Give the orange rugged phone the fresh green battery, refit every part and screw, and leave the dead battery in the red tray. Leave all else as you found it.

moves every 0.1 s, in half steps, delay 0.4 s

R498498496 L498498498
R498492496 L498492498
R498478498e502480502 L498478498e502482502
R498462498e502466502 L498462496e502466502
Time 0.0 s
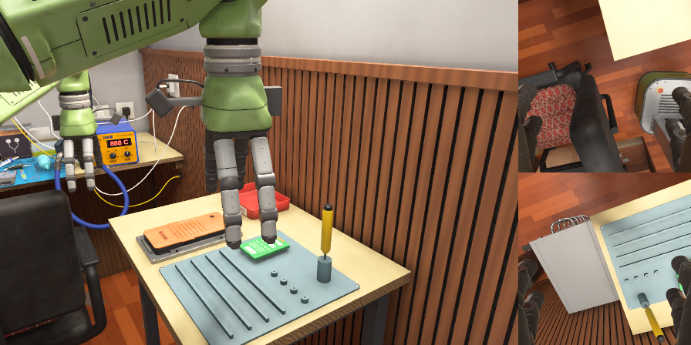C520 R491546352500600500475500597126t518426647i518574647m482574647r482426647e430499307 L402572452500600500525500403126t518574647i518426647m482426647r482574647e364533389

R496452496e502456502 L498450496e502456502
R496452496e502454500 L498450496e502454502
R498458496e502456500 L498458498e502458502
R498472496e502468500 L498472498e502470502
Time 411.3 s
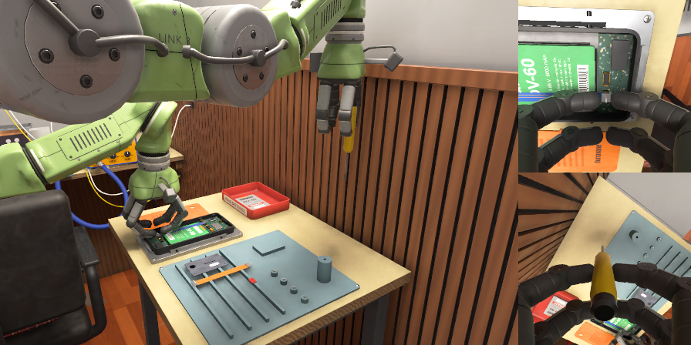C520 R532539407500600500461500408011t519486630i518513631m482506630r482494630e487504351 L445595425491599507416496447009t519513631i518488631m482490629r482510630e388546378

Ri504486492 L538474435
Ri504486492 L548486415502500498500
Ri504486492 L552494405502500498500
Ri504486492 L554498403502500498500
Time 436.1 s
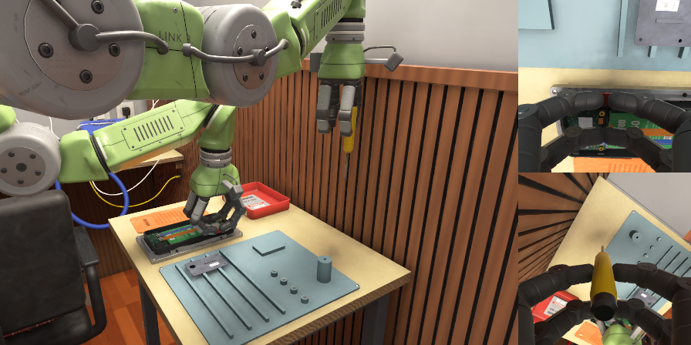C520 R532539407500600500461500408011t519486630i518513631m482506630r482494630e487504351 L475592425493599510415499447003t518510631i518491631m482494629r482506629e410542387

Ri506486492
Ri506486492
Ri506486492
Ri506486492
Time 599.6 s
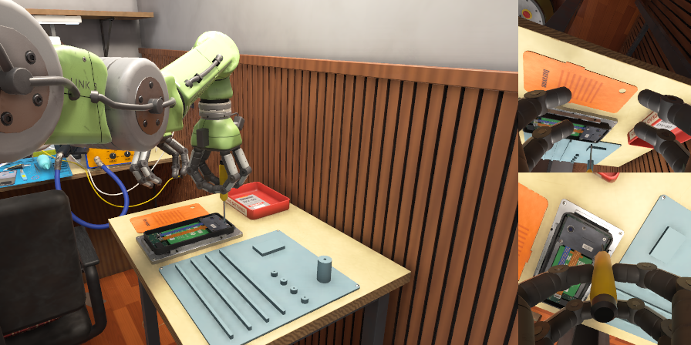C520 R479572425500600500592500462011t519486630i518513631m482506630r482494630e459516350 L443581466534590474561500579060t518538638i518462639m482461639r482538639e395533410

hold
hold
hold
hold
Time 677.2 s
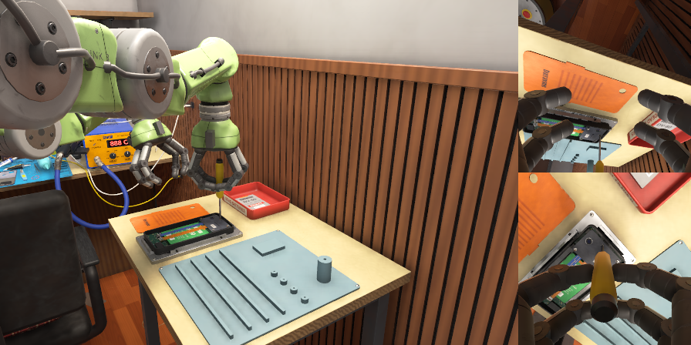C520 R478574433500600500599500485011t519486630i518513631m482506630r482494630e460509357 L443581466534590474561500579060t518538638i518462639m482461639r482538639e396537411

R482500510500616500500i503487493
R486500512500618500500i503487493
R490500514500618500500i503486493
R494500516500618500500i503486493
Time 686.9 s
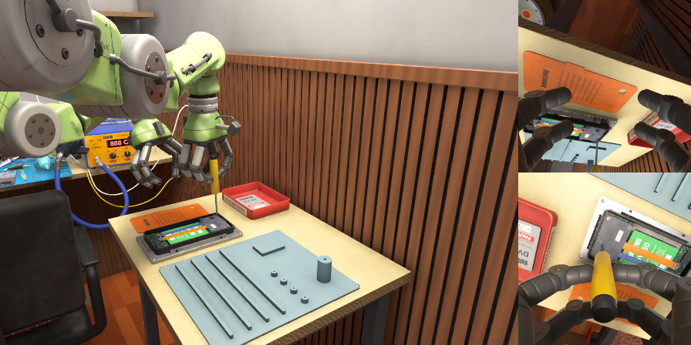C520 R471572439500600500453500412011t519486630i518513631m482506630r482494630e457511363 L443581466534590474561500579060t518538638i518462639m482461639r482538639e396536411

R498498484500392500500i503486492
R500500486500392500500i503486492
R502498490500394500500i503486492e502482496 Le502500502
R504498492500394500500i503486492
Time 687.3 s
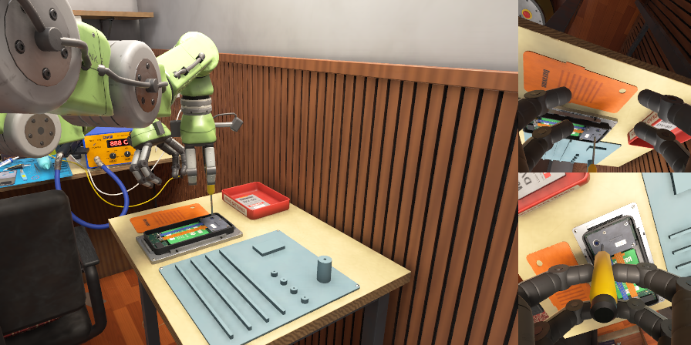C520 R468571435500600500539500408011t519486630i518513631m482506630r482494630e455512358 L443581466534590474561500579060t518538638i518462639m482461639r482538639e396536411

R504498496500396500500i503486492
R502498498500412500500i503486492
R502496500500434500500i503486492
R502498500500462500500i503486492
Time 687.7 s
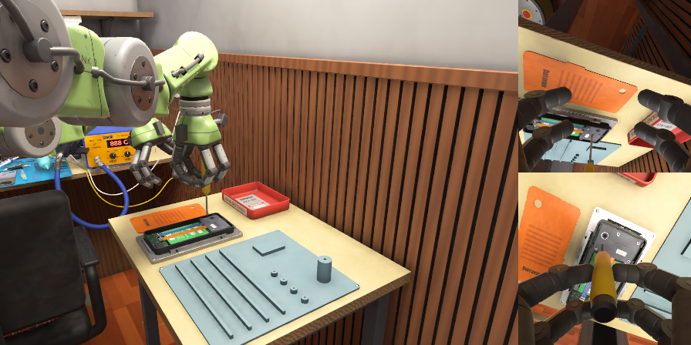C520 R468572434500600500589500454011t519486630i518513631m482506630r482494630e455511357 L443581466534590474561500579060t518538638i518462639m482461639r482538639e396536411

Ri503486492
Ri503486492
Ri503486492
R498498496i503486492
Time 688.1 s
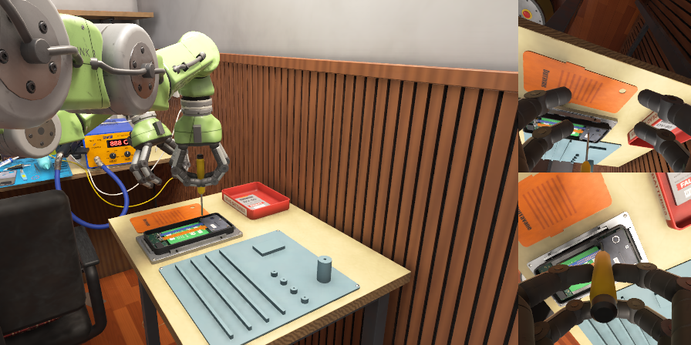C520 R469572434500600500599500516011t519486630i518513631m482506630r482494630e456508357 L443581466534590474561500579060t518538638i518462639m482461639r482538639e396536411

Ri503486492
Ri503486492
Ri503486492
Ri503486492
R500498496i503486492
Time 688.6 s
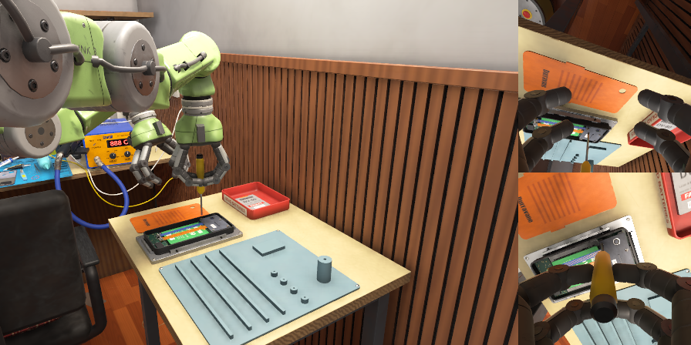C520 R469572434500600500598500522011t519486630i518513631m482506630r482494630e456507357 L443581466534590474561500579060t518538638i518462639m482461639r482538639e396536411

Ri503486492e502510502 Le502512508
R498502494500504500500i503486492
R498508494500506500500i503486492
R500504496i503486493
R500506496500502500500i503486493
R500504498i503486492
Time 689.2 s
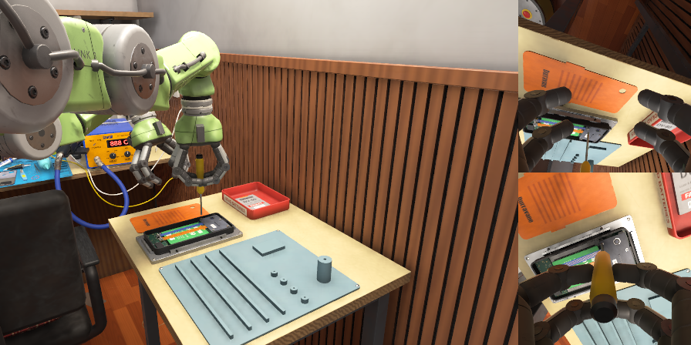C520 R469572434500600500598500522011t519486630i518513631m482506630r482494630e456508357 L443581466534590474561500579060t518538638i518462639m482461639r482538639e396537411

R498504496i503486492
Ri503486492
Ri503487493
Ri503487493
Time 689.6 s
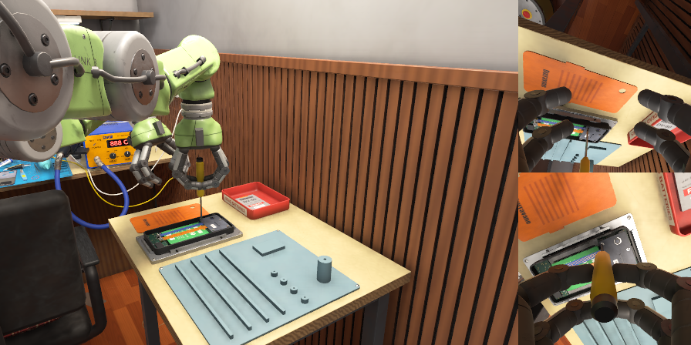C520 R469573433500600500598500519011t519486630i518513631m482506630r482494630e456510357 L443581466534590474561500579060t518538638i518462639m482461639r482538639e396538411

Ri503487493
Ri503487493
R500500496i503487493
R500496496i503487493
R500492496i503487493
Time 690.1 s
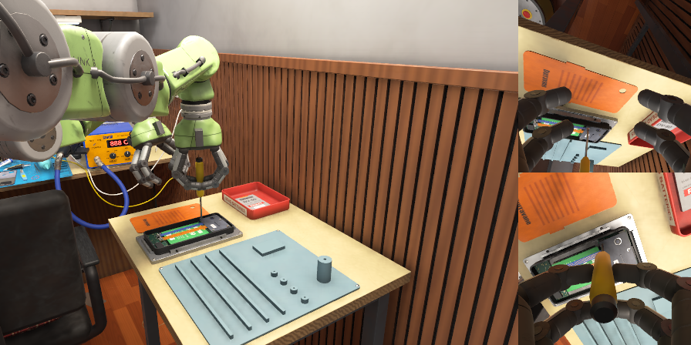C520 R469573433500600500598500519011t519486630i518513631m482506630r482494630e455510357 L443581466534590474561500579060t518538638i518462639m482461639r482538639e396538411

R500490496i503486492
R500490496i503486492
Ri503486492
Ri503486492
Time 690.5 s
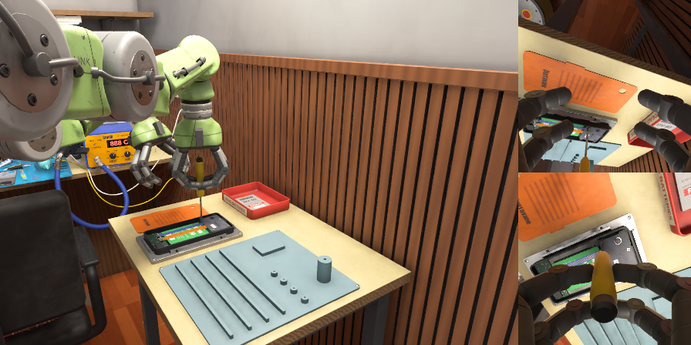C520 R469573433500600500598500519011t519486630i518513631m482506630r482494630e456510357 L443581466534590474561500579060t518538638i518462639m482461639r482538639e396538411

Ri504486492
Ri504486492
Ri504486492
Ri504486492
Ri504486492
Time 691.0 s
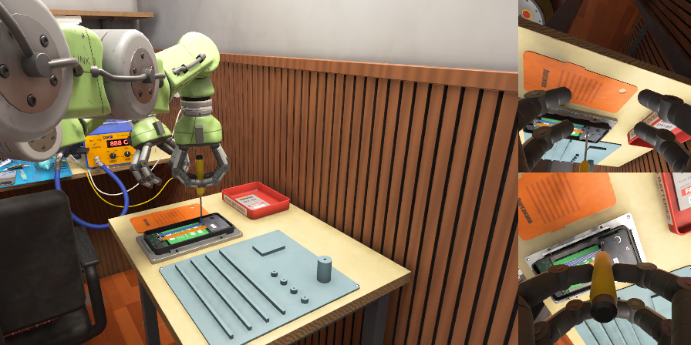C520 R469572433500600500598500519011t519486630i518513631m482506630r482494630e456509357 L443581466534590474561500579060t518538638i518462639m482461639r482538639e396538411

Ri504486492
Ri504486492
Ri504486492
Ri504486492
R500502498i504486492
R500506498i504486492
R500506498i504486492
R500502498i504486492
R498502498i504486492
R498504496i504486492
Ri504486492
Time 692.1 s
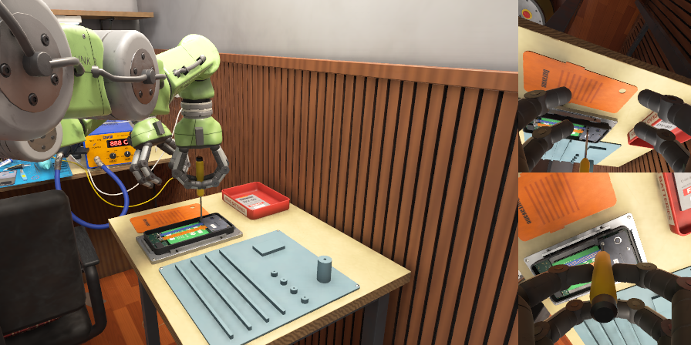C520 R469573433500600500598500519011t519486630i518513631m482506630r482494630e456510357 L443581466534590474561500579060t518538638i518462639m482461639r482538639e396538411

Ri504487492
Ri504487493
Ri504487493
R498500496500508500500i504487493
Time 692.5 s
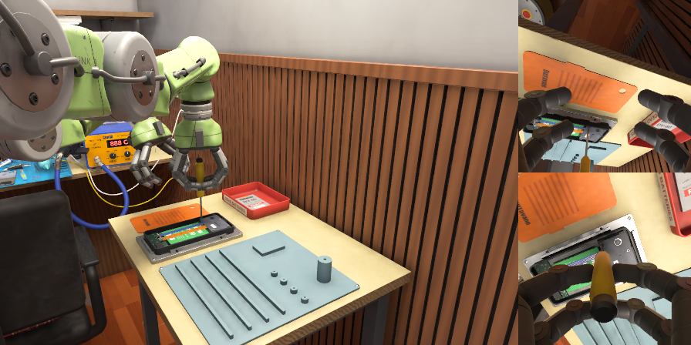C520 R469574434500600500598500519011t519486630i518513631m482506630r482494630e455510357 L443581466534590474561500579060t518538638i518462639m482461639r482538639e396538411

R492500496500532500500i504487493
R486500496500558500500i504487493
R482500498500586500500i504487493
R480500499500604500500i504487493
R480500501500612500500i504487493
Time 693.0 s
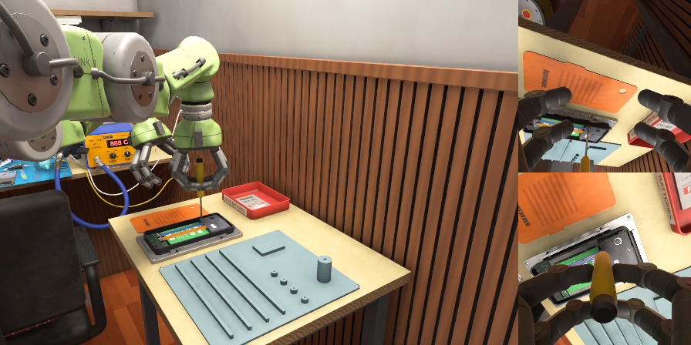C520 R468574433500600500599500514011t519486630i518513631m482506630r482494630e455510357 L443581466534590474561500579060t518538638i518462639m482461639r482538639e396538411

R482500506500614500500i504487493
R486500510500614500500i504487493
R488500514500614500500i504487493
R492500516500614500500i504487493
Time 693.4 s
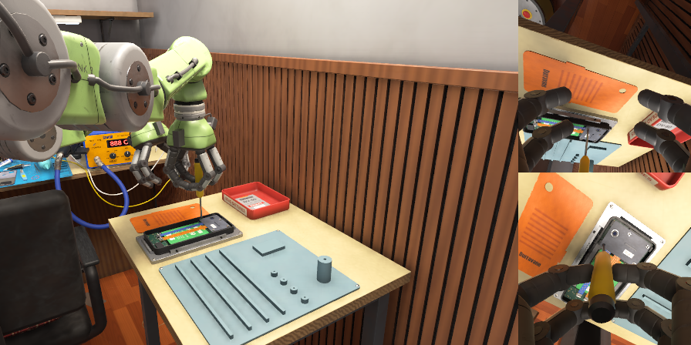C520 R465574434500600500587500451011t519486630i518513631m482506630r482494630e454513357 L443581466534590474561500579060t518538638i518462639m482461639r482538639e396538411

R496500516500614500500i504487493
R500500516502614500500i504487493
R504500516502614500500i504487493
R508500514502614500500i504487493
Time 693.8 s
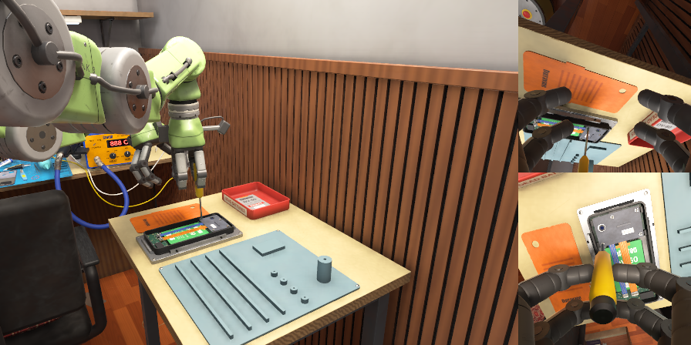C520 R462574437501600500522500402011t519486630i518513631m482506630r482494630e453514359 L443581466534590474561500579060t518538638i518462639m482461639r482538639e396538411

R512500512500614500500i504487493
R516500510500614500500i504487493
R518500506502614500500i504486492
R518500500502614500500i504486492
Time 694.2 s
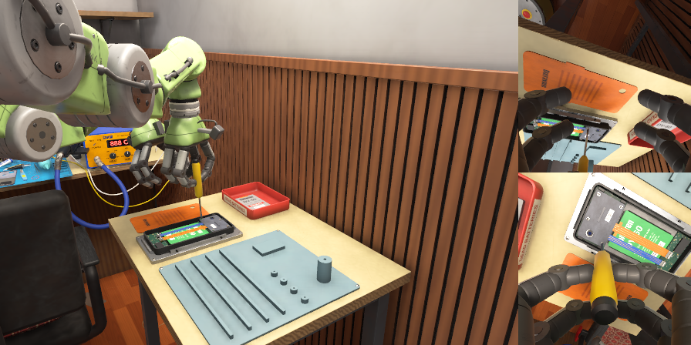C520 R462574441501600500442500419011t519486630i518513631m482506630r482494630e453513363 L443581466534590474561500579060t518538638i518462639m482461639r482538639e396538411

R518500496502612502500i504486493
R520500495500612502500i504487492
R518500490500614500500i504486492
R516500486500614500500i504486492
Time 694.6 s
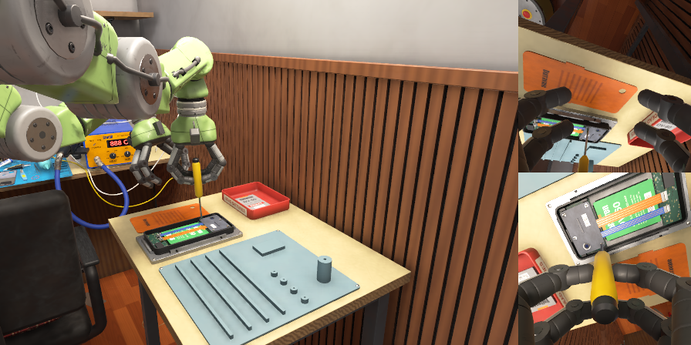C520 R466574443501600500401501489011t519486630i518513631m482506630r482494630e454511366 L443581466534590474561500579060t518538638i518462639m482461639r482538639e396538411

R514500484502614500500i504486492
R511500480500614500500i504486492
R509500478500608500500i504486492
R504500482500590500500i504486492
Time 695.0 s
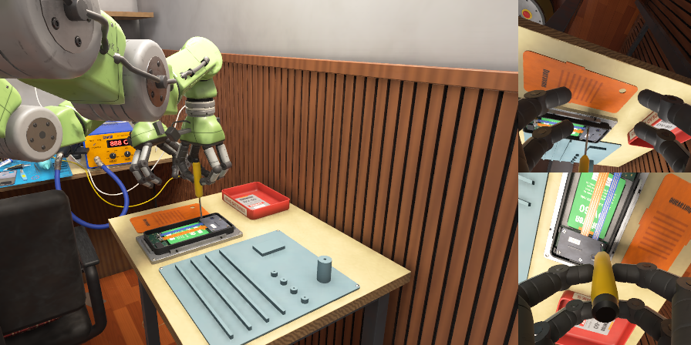C520 R469574443500600499425500566011t519486630i518513631m482506630r482494630e457512367 L444581466534590474561500579060t518538638i518462639m482461639r482538639e396538411

R502500486500562500500i504486492
R500496492500520500500i504486492
R500494498500492498500i504486492
R498492500i504487492
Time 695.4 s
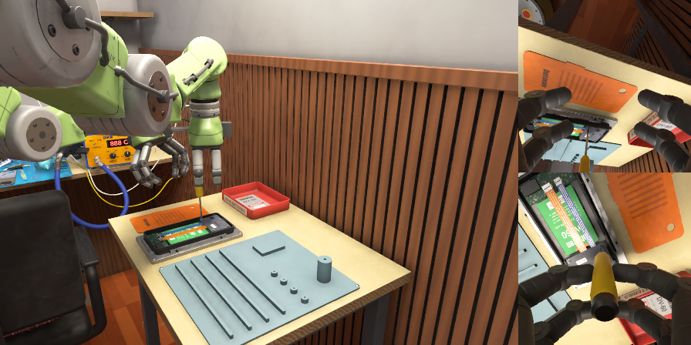C520 R472574439499600500495500600011t519486630i518513631m482506630r482494630e458516364 L443581466534590474561500579060t518538638i518462639m482461639r482538639e396538411

R498490500500488500500i504487492
R498494502500468500500i504487492
R496496506500440500500i504486492
R492496510502412500500i504486492
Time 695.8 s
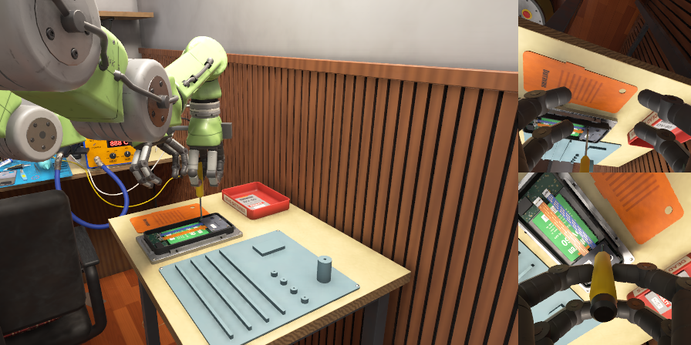C520 R472574439500600500508500600011t519486630i518513631m482506630r482494630e458517363 L443581466534590474561500579060t518538638i518462639m482461639r482538639e396538411

R490496514502394500500i504487492
R486498512500386500500i504487492
R482496508500384500500i504486492
R480496503500386500500i504486492
